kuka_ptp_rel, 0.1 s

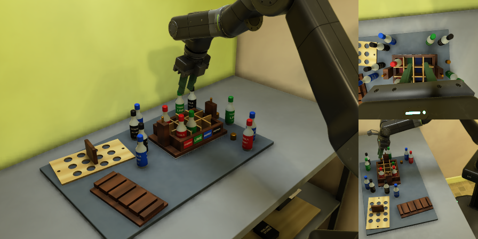R joints 51 54 52 3 57 -11, 468 -595 173, 23 -20 -95, -67 -74 0, 30. Torso joints 507. Base. Camera 396 431 621, 8 -87 -48, -100 -8 -2

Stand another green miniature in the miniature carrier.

PTP_REL {A1 0.81, A2 3.42, A3 -5.77, A4 0.62, A5 1.79, A6 -0.77}
